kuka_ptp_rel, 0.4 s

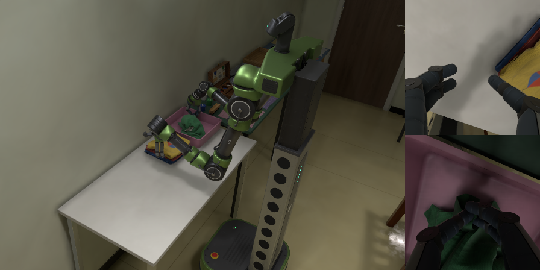R joints 14 18 87 22 -71 136, 632 -331 73, 4 -10 -99, -89 -46 2, 0, tips 0 -7 145, 12 -1 146, -12 6 147. L joints 12 7 116 44 -104 128, 498 222 162, 0 -9 -100, 50 -86 8, 45, tips 0 32 146, 12 -30 147, -12 -30 147. Torso joints 629. Base. Camera -415 1513 1328, 39 -74 -55, -86 -51 8

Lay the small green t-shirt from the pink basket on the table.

R: PTP_REL {A1 -0.49, A2 -0.57, A3 6.65, A4 0.40, A5 -4.74, A6 2.00}
R: GRIP(0.6)
L: GRIP(44.3)
